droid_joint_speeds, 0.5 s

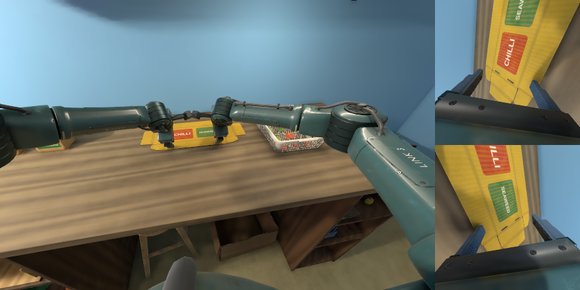R joints 88 23 -96 75 50 -59 -24, 686 -112 54, 70 0 -72, 72 0 70, 101. L joints 98 16 -112 73 -120 52 -16, 685 78 54, 69 -1 -72, -72 -1 -69, 101. Torso joints 314. Base. Head -10 38. Camera 114 -15 415, 78 -14 -61, -18 -98 0

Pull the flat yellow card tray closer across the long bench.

[0.01, 0.17, 0.00, 0.48, -0.10, -0.22, 0.24, 0.07, 0.08, 0.18, -0.02, 0.51, -0.16, 0.18, 0.30, 0.07, 0.000, 0.000, 0.000, 0.000, 0.00, 0.00]
